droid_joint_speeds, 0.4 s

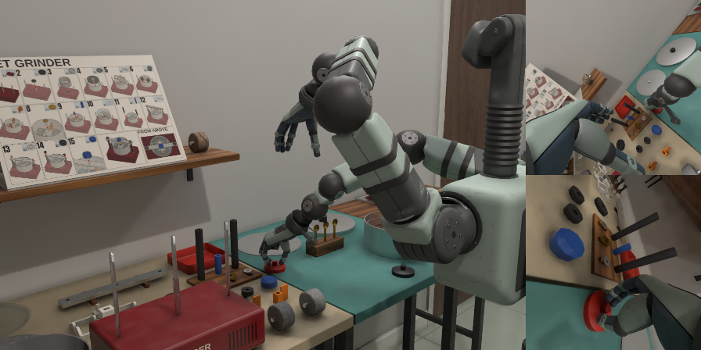R joints 110 -14 52 68 34 5 -47, 586 136 25, 22 -13 -97, 71 70 7, 21, tips 12 23 104, 20 56 106, 6 56 105, -8 33 55. L joints 170 40 64 108 84 -31 -28, 401 212 369, 0 0 -100, -100 0 0, 81, tips 13 10 103, 18 -89 104, 3 -89 105, -11 -90 102. Torso joints 629. Base. Camera -404 984 573, 75 -62 -23, -64 -77 -2

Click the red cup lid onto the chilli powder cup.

[-0.01, 0.00, 0.00, -0.01, 0.00, 0.00, 0.00, 0.86, -0.001, 0.013, 0.000, 0.000, -0.015, 0.000, 0.000, -0.010, 0.000, 0.000, 0.000, 0.000, 0.00, 0.00, 0.00, 0.00, 0.00, 0.00, 0.00, 0.00, 0.000, 0.000, 0.000, 0.000, 0.000, 0.000, 0.000, 0.000, 0.000, 0.000, 0.000, 0.000, 0.000, 0.000, 0.000, 0.000]
